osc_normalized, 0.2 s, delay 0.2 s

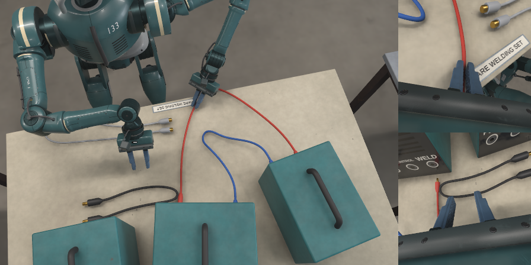R 534 52 170, 62 -6 -78, -9 -100 0, 36. L 280 292 18, 48 -50 -72, -71 -70 1, 7. Base. Camera 899 196 1323, -35 6 -93, 21 98 -2

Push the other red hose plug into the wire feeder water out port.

[0.000, 0.000, 0.000, 0.000, 0.000, 0.000, 0.34, -0.024, 0.132, 0.001, -0.002, 0.001, 0.182, 1.00, 0.000, 0.000, 0.000]
